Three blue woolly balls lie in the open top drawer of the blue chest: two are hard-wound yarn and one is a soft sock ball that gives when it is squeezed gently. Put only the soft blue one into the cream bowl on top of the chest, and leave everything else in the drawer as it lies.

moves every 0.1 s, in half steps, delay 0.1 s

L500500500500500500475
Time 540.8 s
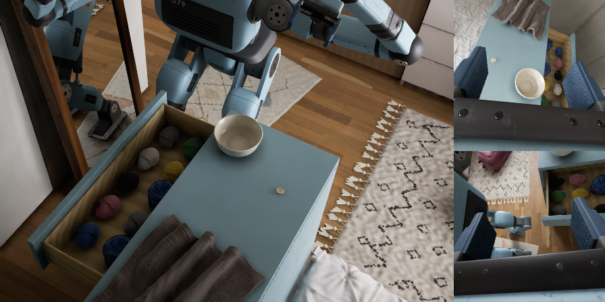C551 R440764609580552470461506408094e361826653 L567753550456535417410482540094e656808602

L494516496
L484540491500502502500
L473564485498506504500
L463582480498506506500
L455588478498506506500
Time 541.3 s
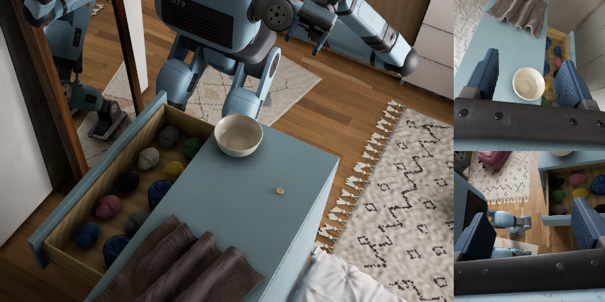C551 R440764609580552470461506408094e361826653 L562763547453533418412480543069e654817598

L449586480498506506500
L443584481498506506500
L439580479498508508500
L437576477498508508500
L433574477498506506500
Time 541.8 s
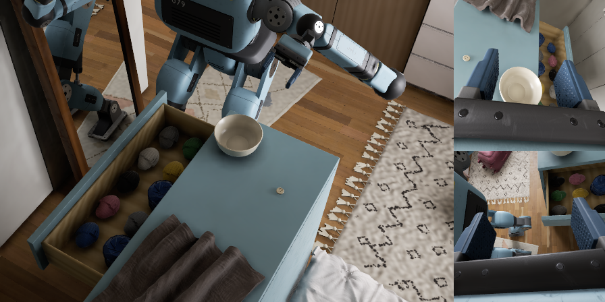C551 R440764609580552470461506408094e361826653 L547786541446528421416475549069e648836592

L427568477498506506500
L423562477498508506500e483490477
L423556477498508506500e454544454
L423550475498506506500
L431542479500506506500
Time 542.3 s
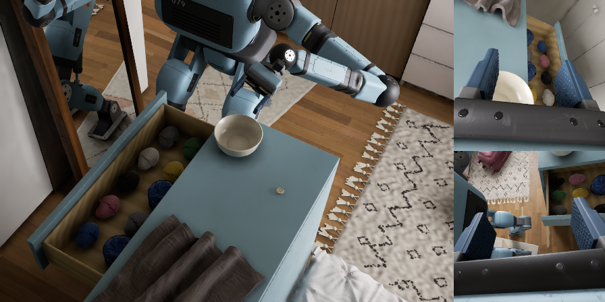C551 R440764609580552470461505408094e361826653 L529803536440524424421472554069e643840586

L443530487500504504500
L466516494498502502500
L486504499
hold
L502500500
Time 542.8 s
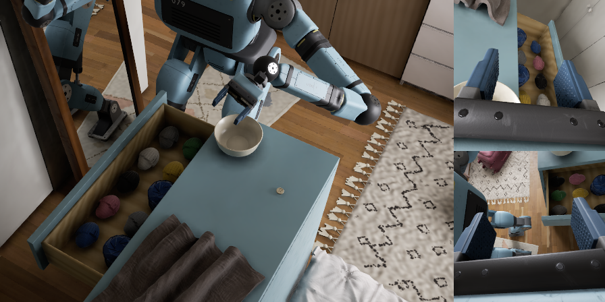C551 R440764609580552470461506408094e361826653 L516810532437522425423470556069e630852578

hold
hold
hold
L500500500e518470503
Le530442505
Le534436506
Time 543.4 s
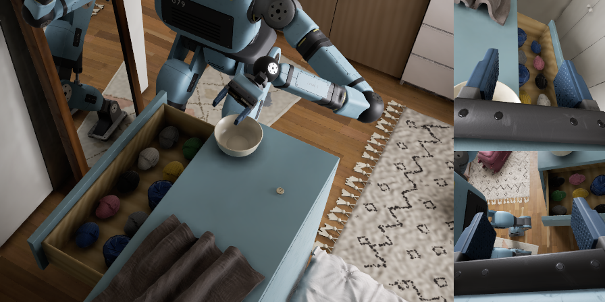C551 R440764609580552470461506408094e361826653 L516810532437522425423470556069e631849578

Le528442507
Le524446507
Le522452507
Le514458505
Le514464505
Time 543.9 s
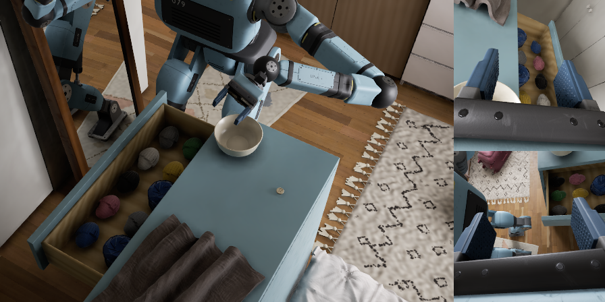C551 R440764609580552470461506408094e361826653 L516810532437521425423470556069e638834580

Le512466505
Le512468505
Le510468506
hold
L500500500e508478504
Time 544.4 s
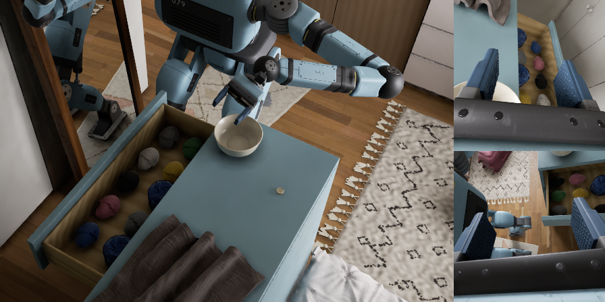C551 R440764609580552470461506408094e361826653 L516809532437521425423470556069e641824581

Le506474504
Le506478504
Le506480506
Le506480506
Le506478506
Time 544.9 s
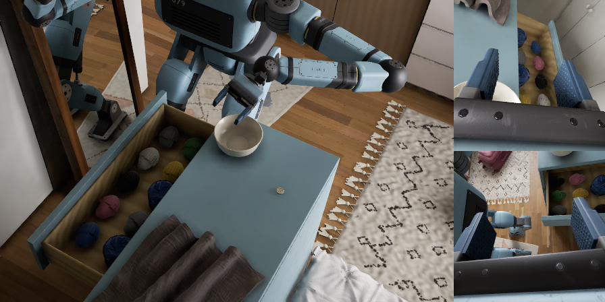C551 R440764609580552470461506408094e361826654 L516810532437521425423469556069e642819582

Le506476506
Le506476506
Le506468508
hold
Le502484504
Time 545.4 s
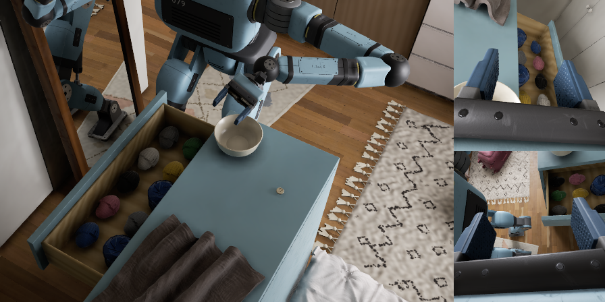C551 R440764609580552470461506408094e361826653 L516810532437521425423470556069e643813583

Le500476504
Le502480504
Le502482504
Le500478504
Le500478504
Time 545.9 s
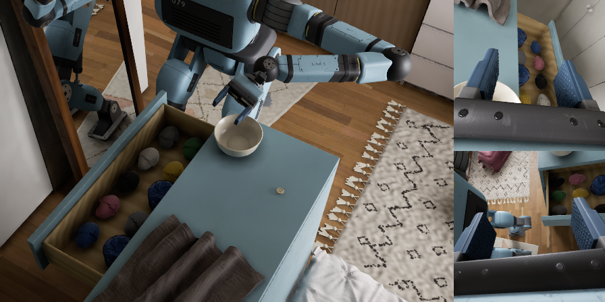C551 R440764609580552470461506408094e361826653 L516810532437521425423470556069e643808584

Le500478504
Le498476504
Le502474506
hold
hold
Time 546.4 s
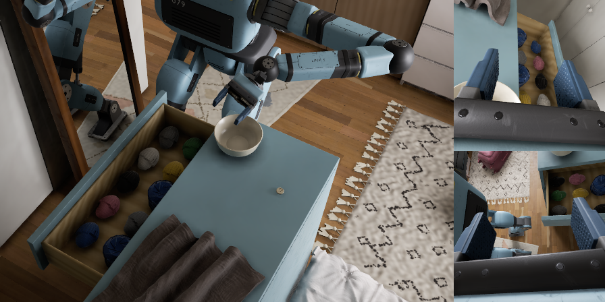C551 R440764609580552470461506408094e361826653 L516809532437521426423470556069e643802586

hold
hold
L475508487502500498500
L449518472504502498500
L426526461504502496500
L416532456506500492500
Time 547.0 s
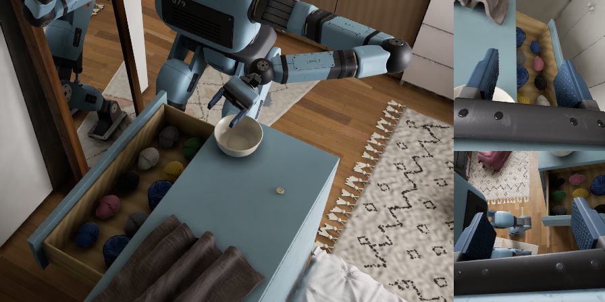C551 R440764609580552470461505408094e361826653 L511811529436523426423469556069e638797581

L410534454508500490500
L410534456508502490500
L410536456508502490500
L410538454510502490500
L412540454509502488500
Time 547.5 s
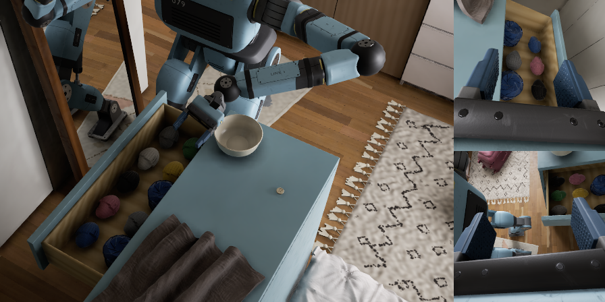C551 R440764609580552470461506408094e361826653 L486821516438533429421473555069e612785565

L412540456509502488500
L412542456511502485500
L414544456511502485500
L416546456511502485500e395506481
L416548458511504483500e395518483
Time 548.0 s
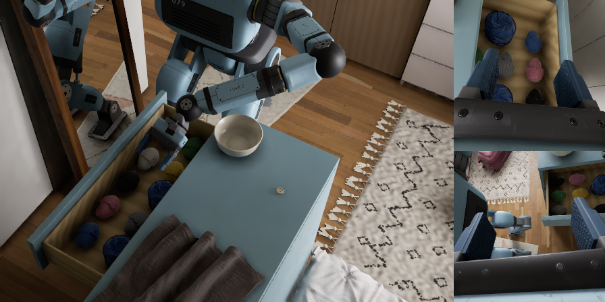C551 R440764609580552470461506408094e361826653 L462833504442548434419477554069e581780556

L418550458513504483500e397530485
L418554458513502483500e395534491
L422560457513502481500e392542495
L424562459513504481500e392554499
L432564463513504483500e402562504
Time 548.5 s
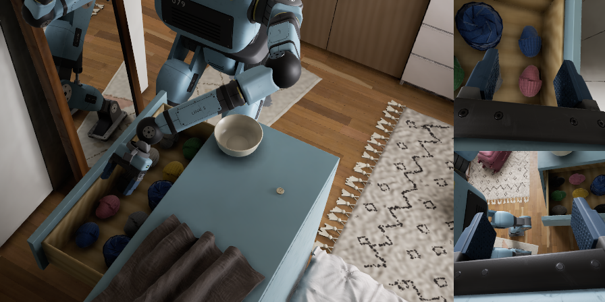C551 R440764609580552470461506408094e361826653 L441846493448563442418483554069e552788553

L442566467511502485500e408568508
L457562470509502488500e424566511
L469556477508502490500
L479544483506502492500
L487536489504500494500
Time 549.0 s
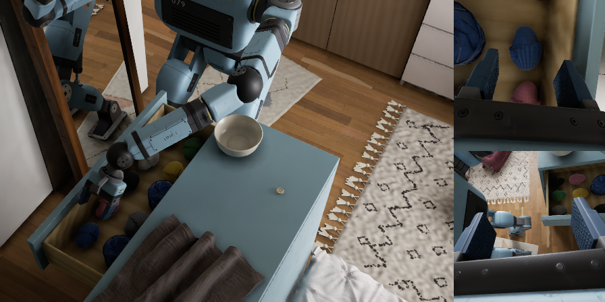C551 R440764609580552470461506408094e361826653 L424865484457577452417489555069e528806555

L494520492
L498506498500500500500
hold
hold
L487506483
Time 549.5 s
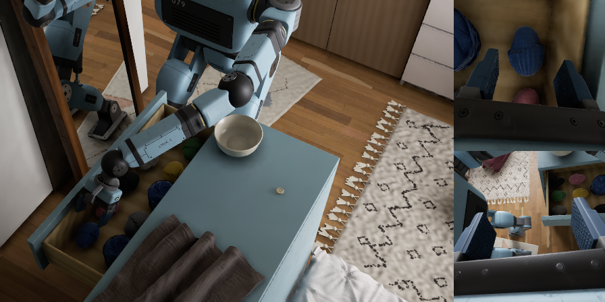C551 R440764609580552470461506408094e361826653 L422870482459579454417490555069e524812556

L475516469
L475538469502500498500
L479550477
L487556489
L496552498
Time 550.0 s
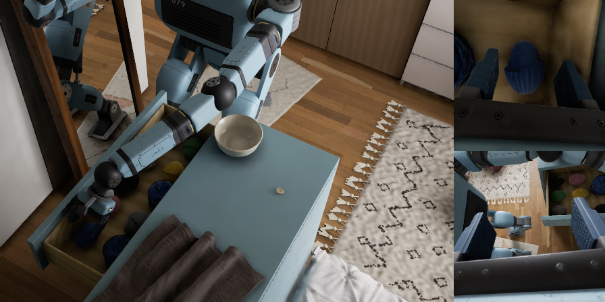C551 R440764609580552470461506408094e361826653 L417876476460580455417490555069e509824563

L500544502
L502538504
L502530504
L502524504
L500512502
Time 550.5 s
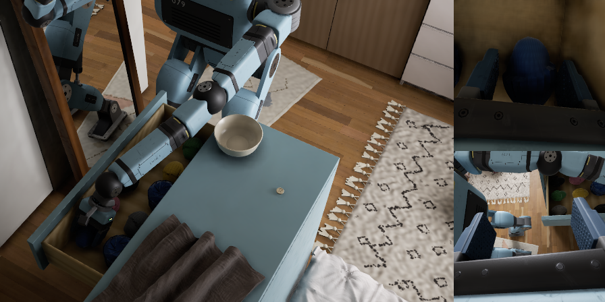C551 R440764609580552470461506408094e361826653 L417888476460579454417490555069e505832567

hold
L500500500
L502500500500500500472
hold
hold
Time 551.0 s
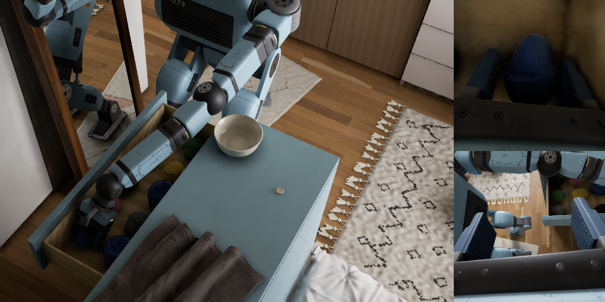C551 R440764609580552470461506408094e361826653 L417890477460579454417490555064e505833567

hold
hold
hold
L500482496
L498460494
L498440492
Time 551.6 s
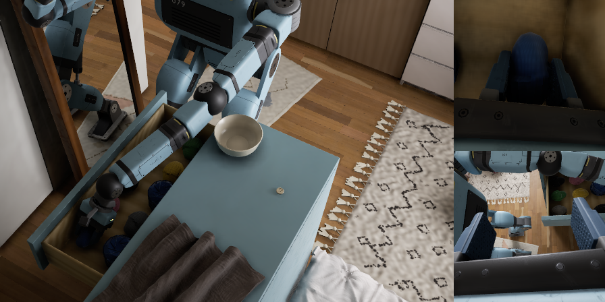C551 R440764609580552470461506408094e361826653 L417888476460579454417490555043e506832567

L502426494500498498500e507450488
L516414501504494494500
L531410513508488490500
L551416522511484485500
L568428533513482483500e573406471
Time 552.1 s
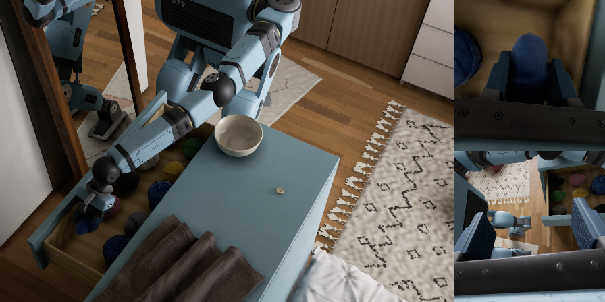C551 R440764609580552470461506408094e361826653 L420868476466582454414492551043e512817561

L576436539511482485500
L580442542509486488500
L580446544508490490500
L580448546508492492500e590432492
L582450548e592434496
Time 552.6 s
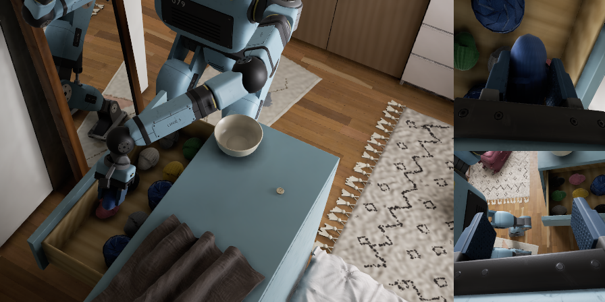C551 R440764609580552470461506408094e361826653 L440850487482589458407499538043e535793555

L582452548504498496500e596444500
L584456548e594452504
L582458548e594456508
L582460548504498498500e593462512
L584460550e591468516
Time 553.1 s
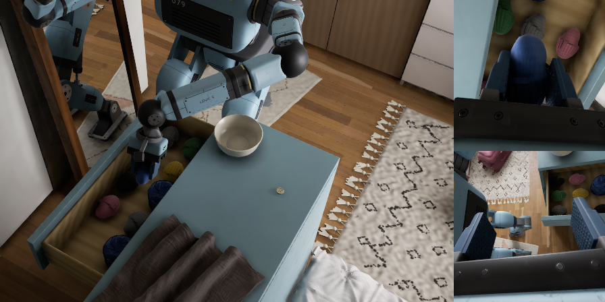C551 R440764609580552470461506408094e361826653 L463837500486591460406501535043e561778556

L584462550e593474520
L586464550e595480522
L586466550e595486526
L586468552e593492528
L584470552e593500530
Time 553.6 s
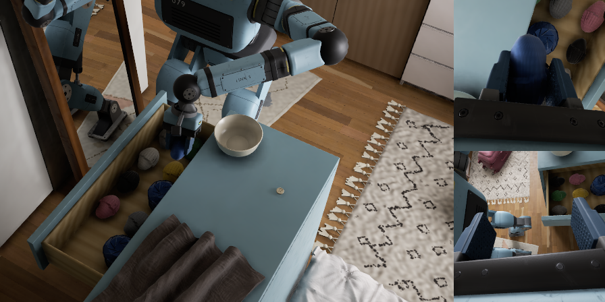C551 R440764609580552470461506408094e361826653 L484828513487591461406501534043e588771561

L586474552e592504534
L588478552e594514536
L588482552e592520538
L584490548
L578498545
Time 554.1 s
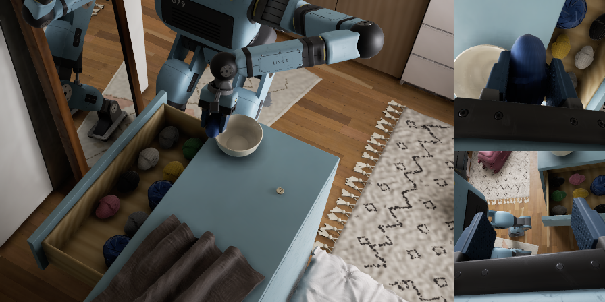C551 R440764609580552470461506408094e361826653 L511820529487591461406501534043e614773571

L566512537
L551524528e551554516
L531532515502500498500e530546505
L514532503
L504520500
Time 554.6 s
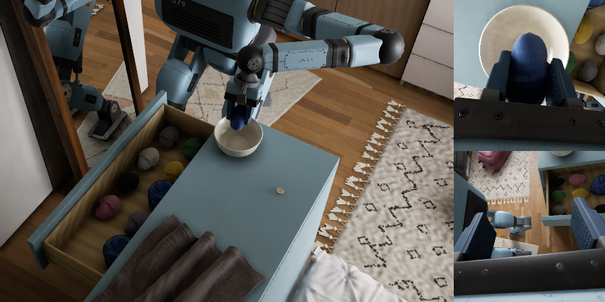C551 R440764609580552470461506408094e361826653 L527824538487591461406501535043e630786577

hold
hold
hold
L500522500
L498546500
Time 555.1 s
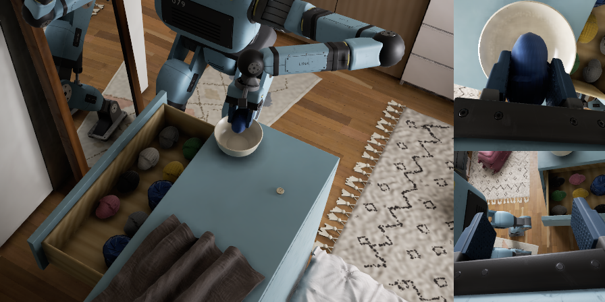C551 R440764609580552470461506408094e361826653 L527827538488591462406502534043e631787577

L498556496500500502500
L498554494
L498546494
L498538496e500520492
L498530498e498520492
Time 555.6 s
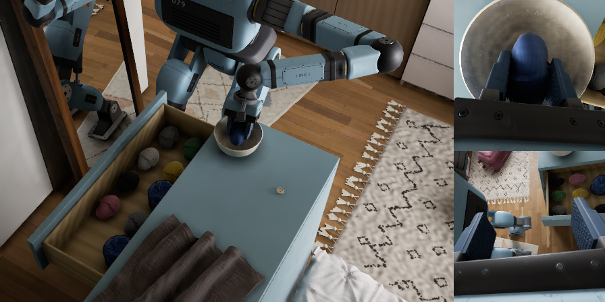C551 R440764609580552470461506408094e361826653 L527840537487591462406501534043e630792575

L500524498500500500517
L500512498
L500504500
hold
L500500500
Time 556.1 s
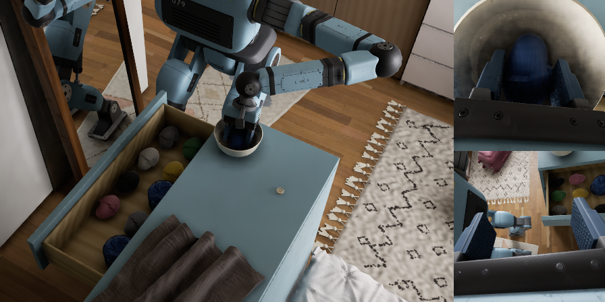C551 R440764609580552470461506408094e361826653 L526846536487591462406501534060e630795574

hold
hold
hold
L500480502
L502460506500500500514
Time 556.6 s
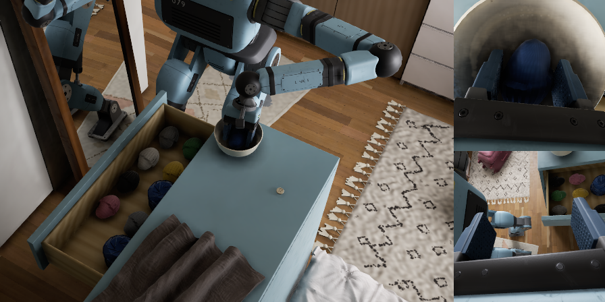C551 R440764609580552470461506408094e361826653 L526846536487591462406501534060e630795574

L504442510
L505430516500500500534
L507422526e511478516
L512420536
L516426551
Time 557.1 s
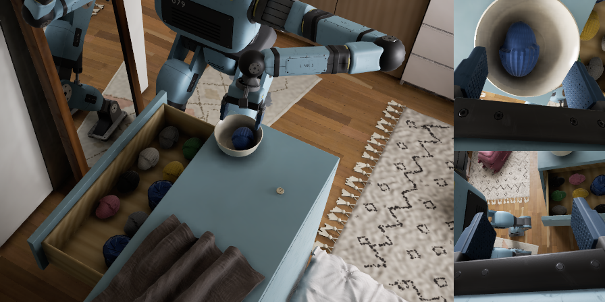C551 R440764609580552470461506408094e361826653 L528827541487591461406501535094e632791577

L521440563
L523458567
L521472563
L516484553e517498517
L514492541
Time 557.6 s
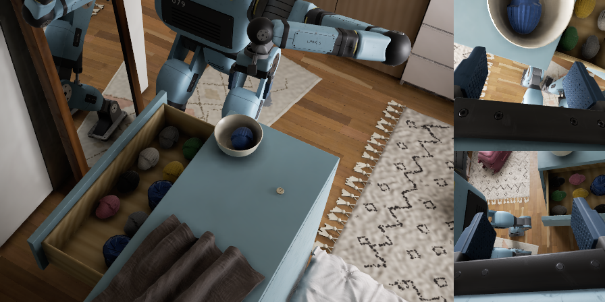C551 R440764609580552470461506408094e361826653 L533814558487591461406501535094e637790582

L509498524
L502500508
hold
hold
hold
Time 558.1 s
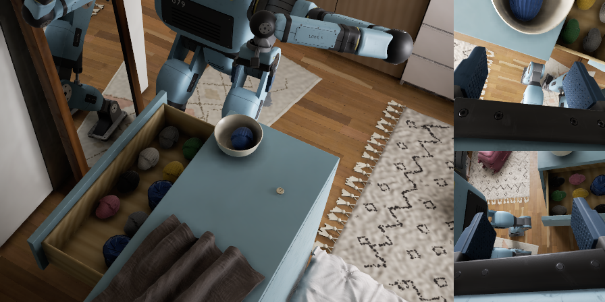C551 R440764609580552470461506408094e361826653 L535813563487591461406501534094e639790584

hold
hold
hold
hold
hold
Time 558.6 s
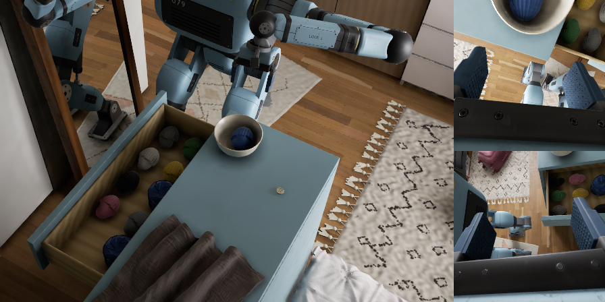C551 R440764609580552470461506408094e361826653 L535813563487591462406501534094e639790584

hold
hold
hold
hold
hold
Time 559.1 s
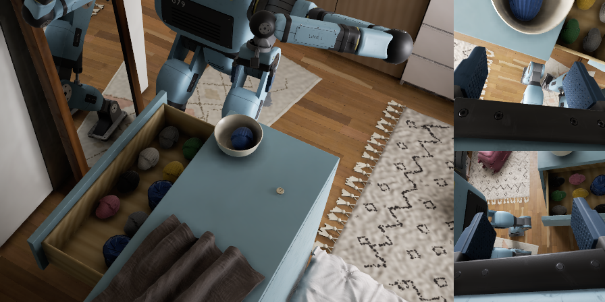C551 R440764609580552470461506408094e361826653 L535813563487591462406501534094e639790584

done
